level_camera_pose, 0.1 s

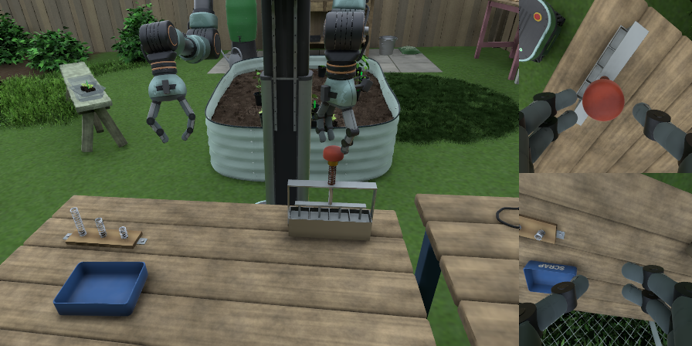R -229 360 819, 7 94 -33, 98 0 21, 31, tips 0 -25 145, 12 24 146, -12 24 146. L 158 352 733, 0 100 1, 40 0 -92, 53, tips 0 35 145, 12 -35 146, -12 -35 146. Base. Camera 618, -2 50 86, 100 4 0
R443590455507594467598500521031t500500500i500500500m500500500 L539588433500600501540500408053t500500500i500500500m500500500 B500500500

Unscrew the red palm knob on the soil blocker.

R443590455507594467598500521032 L539593433500600500540500408031t500481496i500515498m500515498
